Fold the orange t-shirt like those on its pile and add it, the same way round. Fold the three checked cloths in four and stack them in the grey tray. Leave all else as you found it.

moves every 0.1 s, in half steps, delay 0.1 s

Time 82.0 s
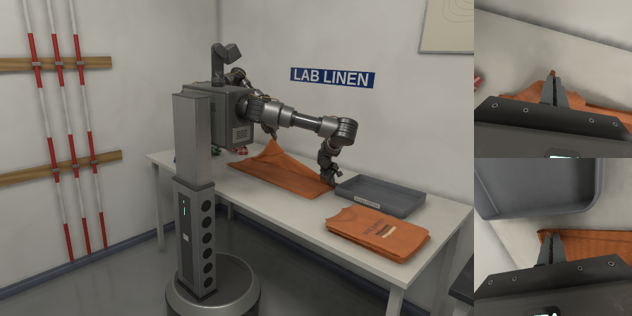C520 R633681660539585536438553442004e613585582 L563645767542581539568500427004e500548771

L439532439503500497500
L440538442503500497500e523546489
L448542451
L454546458503500499500
L459552461503500499500
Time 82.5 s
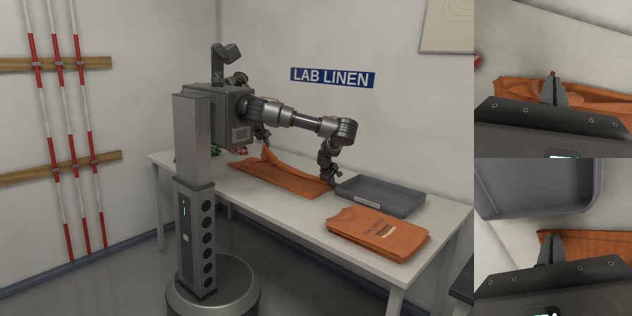C520 R633681660539585536438553442004e613585582 L549653754545580541568500426004e505557768

L461560462503500497500e544550456
L464562465e545550453
L466566466503500499500
L469562469503500499500
L471560474503500499500
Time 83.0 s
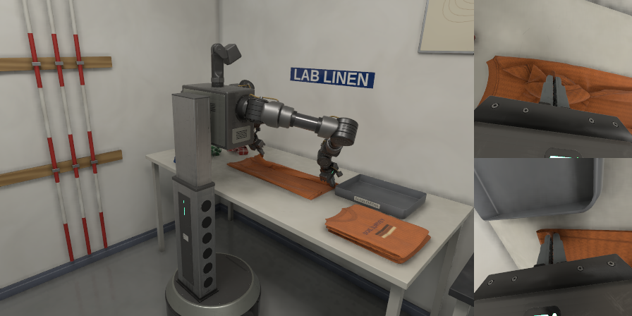C520 R633681660539585536438553442004e613585582 L541668746546578542568500426004e514570758

L475554480503500497500
L484540486
L491526490
L497512497
hold
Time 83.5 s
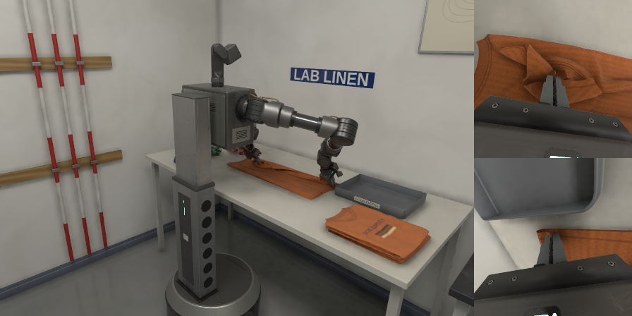C520 R633681660539585536438553442004e613585582 L536677742547577544568500426004e517580752

hold
hold
hold
L500492500
L501482503
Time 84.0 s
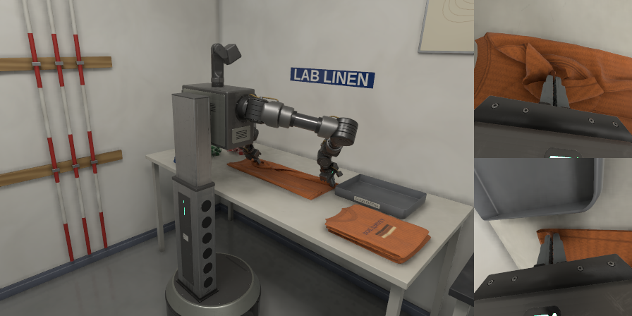C520 R633681660539585536438553442004e613585582 L536678742547577544568500426004e517580752

L506464507497500501500
L509450510496500505500
L516434514495500507500e481422534
L518428520493500506500e475412538
L523426523494500504500e465416543
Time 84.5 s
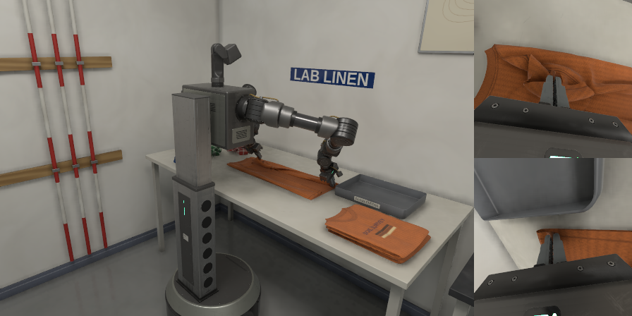C520 R633681660539585536438553442004e613585582 L538667744545579542568501426004e515571756

L525430524493500506500e458422544
L530432528
L535432532496500505500
L538434535
L542434541497500501500
